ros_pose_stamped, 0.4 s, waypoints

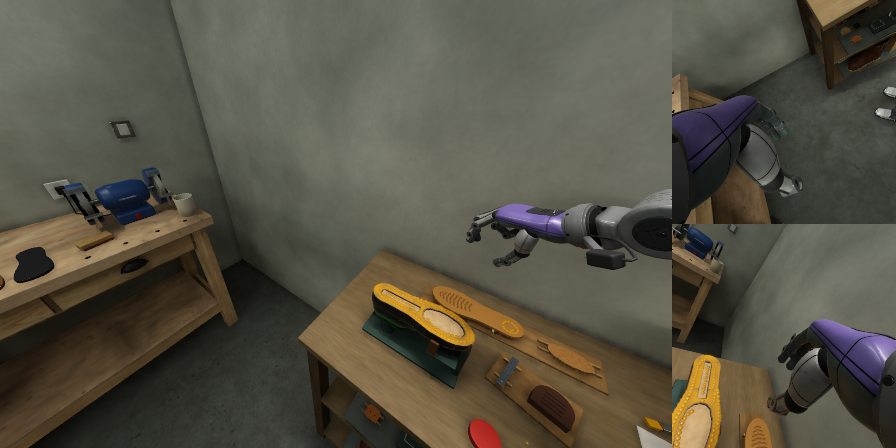R 432 -362 364, 33 8 -94, 88 32 34, 46, tips 15 16 124, 24 79 126, 6 76 125, -10 40 66. L 338 546 318, -36 23 -91, -76 49 43, 60, tips 15 -9 124, 24 -84 125, 7 -84 125, -10 -40 66. Base. Camera 106 -10 647, 85 -10 -52, -12 -99 0
right_pose: {position: {x: 0.4322, y: -0.3615, z: 0.3641}, orientation: {x: 0.568, y: 0.805, z: 0.129, w: 0.115}}
right_gripper: {position: 0.0464}
right_thumb: {thumb_x: 0.0150, thumb_y: 0.0161, thumb_z: 0.1244}
right_index: {index_x: 0.0236, index_y: 0.0789, index_z: 0.1257}
right_middle: {middle_x: 0.0063, middle_y: 0.0761, middle_z: 0.1252}
right_ring: {ring_x: -0.0102, ring_y: 0.0405, ring_z: 0.0660}
left_pose: {position: {x: 0.3385, y: 0.5459, z: 0.3179}, orientation: {x: 0.465, y: -0.858, z: -0.192, w: 0.103}}
left_gripper: {position: 0.0602}
left_thumb: {thumb_x: 0.0149, thumb_y: -0.0091, thumb_z: 0.1245}
left_index: {index_x: 0.0239, index_y: -0.0843, index_z: 0.1254}
left_middle: {middle_x: 0.0068, middle_y: -0.0842, middle_z: 0.1252}
left_ring: {ring_x: -0.0101, ring_y: -0.0404, ring_z: 0.0662}
base: {forward: 0.0000, left: 0.0000, turn_left: 0.000}

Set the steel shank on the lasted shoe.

right_pose: {position: {x: 0.3985, y: -0.4174, z: 0.2831}, orientation: {x: 0.555, y: 0.824, z: 0.060, w: 0.096}}
right_gripper: {position: 0.0334}
right_thumb: {thumb_x: 0.0154, thumb_y: 0.0246, thumb_z: 0.1240}
right_index: {index_x: 0.0236, index_y: 0.0700, index_z: 0.1252}
right_middle: {middle_x: 0.0063, middle_y: 0.0694, middle_z: 0.1248}
right_ring: {ring_x: -0.0101, ring_y: 0.0406, ring_z: 0.0654}
left_pose: {position: {x: 0.3386, y: 0.5454, z: 0.3183}, orientation: {x: 0.465, y: -0.858, z: -0.192, w: 0.103}}
left_thumb: {thumb_x: 0.0150, thumb_y: -0.0095, thumb_z: 0.1245}
left_index: {index_x: 0.0240, index_y: -0.0845, index_z: 0.1253}
left_middle: {middle_x: 0.0068, middle_y: -0.0843, middle_z: 0.1252}
base: {forward: 0.0000, left: -0.0001, turn_left: -0.001}
